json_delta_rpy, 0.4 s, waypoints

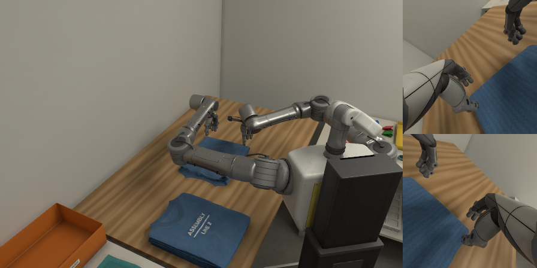R 611 158 79, -6 3 -100, 90 -42 -7, 49, tips 13 18 134, 25 83 136, 7 83 135, -11 84 131. L 725 321 80, -5 5 -100, -73 68 7, 49, tips 13 -18 134, 25 -83 135, 7 -83 136, -11 -84 132. Base. Camera -845 618 1073, 83 -13 -54, -16 -99 -1

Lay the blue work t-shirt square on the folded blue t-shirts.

{"right": {"position": {"x": 2.3, "y": 0.4, "z": -35.1}, "rotation": {"roll": 0.3, "pitch": 0.5, "yaw": -2.4}, "thumb": {"thumb_x": 0.2, "thumb_y": 0.0, "thumb_z": 0.0}, "index": {"index_x": 0.0, "index_y": -0.5, "index_z": 0.0}, "middle": {"middle_x": 0.0, "middle_y": -0.1, "middle_z": 0.0}, "ring": {"ring_x": 0.0, "ring_y": -0.2, "ring_z": 0.0}}, "left": {"position": {"x": 1.5, "y": -0.6, "z": -35.9}, "rotation": {"roll": 0.8, "pitch": 0.6, "yaw": 0.0}, "thumb": {"thumb_x": 0.3, "thumb_y": -0.6, "thumb_z": 0.0}, "index": {"index_x": 0.0, "index_y": 0.2, "index_z": 0.0}, "middle": {"middle_x": 0.0, "middle_y": 0.5, "middle_z": -0.1}, "ring": {"ring_x": 0.0, "ring_y": 0.4, "ring_z": 0.0}}}
